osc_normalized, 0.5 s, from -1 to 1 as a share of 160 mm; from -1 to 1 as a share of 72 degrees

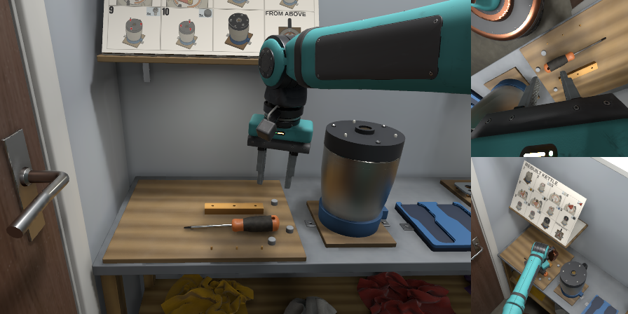R 360 249 148, 4 4 -100, -6 100 4, 42. Base. Camera -226 185 451, 89 22 -41, 25 -97 3

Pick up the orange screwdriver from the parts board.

[0.040, 0.115, -0.144, 0.019, -0.072, 0.399, 0.24, 0.000, 0.000, 0.000]
